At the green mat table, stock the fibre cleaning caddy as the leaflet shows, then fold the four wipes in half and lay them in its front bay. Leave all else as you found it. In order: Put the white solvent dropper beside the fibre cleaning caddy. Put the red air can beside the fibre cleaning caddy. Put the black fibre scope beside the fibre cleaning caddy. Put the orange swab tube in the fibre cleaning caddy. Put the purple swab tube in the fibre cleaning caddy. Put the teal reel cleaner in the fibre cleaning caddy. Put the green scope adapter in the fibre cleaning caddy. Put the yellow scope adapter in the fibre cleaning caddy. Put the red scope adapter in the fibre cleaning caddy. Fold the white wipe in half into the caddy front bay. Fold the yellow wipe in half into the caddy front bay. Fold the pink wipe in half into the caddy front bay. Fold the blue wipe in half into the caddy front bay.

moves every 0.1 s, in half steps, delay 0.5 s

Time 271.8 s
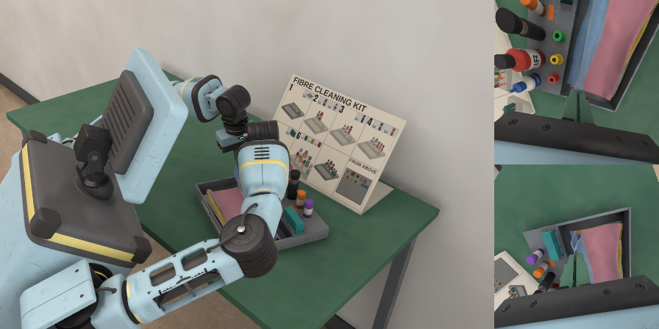C534 R524705503517598507410518461002e510668423 L507705544517598508410519461002e435671582

R483514495506500485500 L484514493506500485500
R484516493506500485500 L482516492506500485500
R482516492506500485500 L482516492506500485500
R482514492506500485500 L484516493506500485500
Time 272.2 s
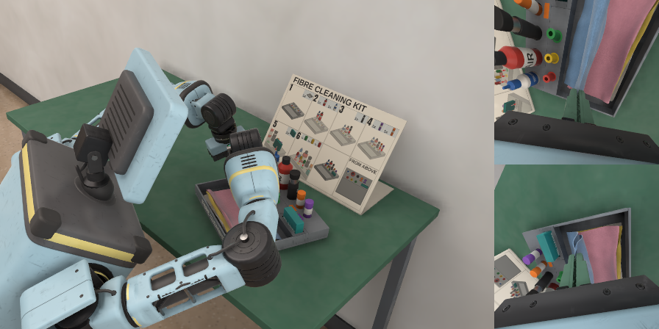C534 R520708501527596512412529462002e512668418 L503709542527596512412530462002e430672585

R484514493506500485500 L484516493506500485500
R484516493506500485500e496490494 L483516495506500485500
R482516492507500484500e496490494 L483516495506500485500
R482514492507500484500 L484516493506500485500
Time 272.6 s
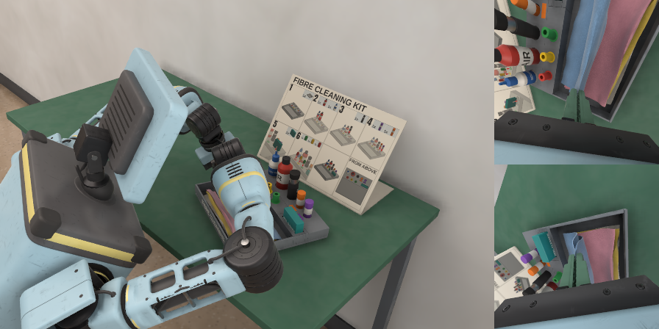C534 R517711500536592516416539463002e512668416 L499712541537592516416540463002e428674588

R484514493507500484500 L484514493507500484500
R484514493507500484500 L484514493507500484500
R483516495507500484500 L482514492507500484500
R485514495506500485500 L484514493507500484500
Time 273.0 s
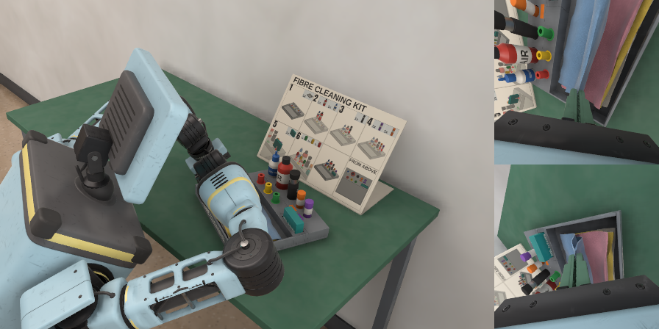C534 R513715498547586520421551466002e512667413 L496715540547586521421551466002e424675590

R487512494504500486500 L487512494506500487500
R489508495503500488500 L491508496504500491500
R493504497503500493500 L493506497503500493500
R496504498
